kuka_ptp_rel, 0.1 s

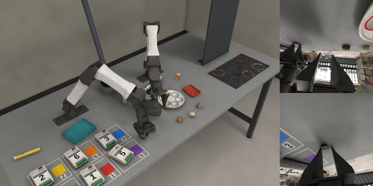R joints 27 35 83 48 102 44, 456 -102 14, 30 -7 -95, 30 95 2, 30. L joints 39 7 118 11 105 10, 412 64 69, 68 -22 -70, 37 93 7, 34. Camera 1183 -716 1060, -60 49 -63, 64 76 -2

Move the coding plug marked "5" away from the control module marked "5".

R: PTP_REL {A1 0.00, A2 0.00, A3 -0.07, A4 0.28, A5 0.01, A6 0.07}
L: PTP_REL {A1 0.00, A2 0.05, A3 0.00, A4 0.00, A5 0.00, A6 0.00}
